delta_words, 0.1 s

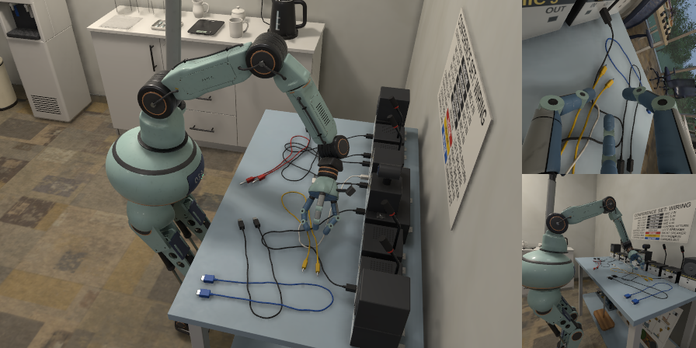R 161 950 945, -24 58 -78, -91 -42 -3, 46, tips 0 -31 147, 27 15 147, -27 15 147. Base. Camera 1027, 0 62 78, 100 0 0

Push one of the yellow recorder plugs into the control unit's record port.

R left 9 down 6 near 23 cw 2 close 1t500500500i500500500m500500500 B500500500
